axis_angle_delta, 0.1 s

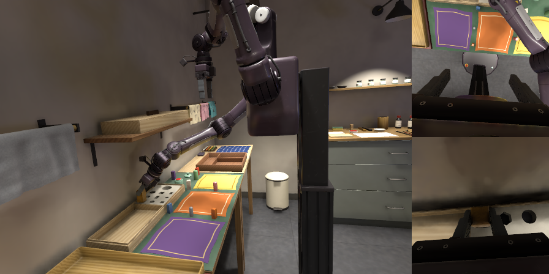R 675 25 86, 64 1 -77, 1 -100 0, 32. L 307 21 527, 0 0 -100, 0 -100 0, 110. Base. Camera 39 978 519, 28 -95 -17, -96 -27 -7

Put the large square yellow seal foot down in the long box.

right position: 0.0 0.0 -0.6; rotation: -0.47 -0.88 0.02 0.6; gripper: 0.0
left position: 0.0 0.0 0.0
base: 0.0 0.0 0.0
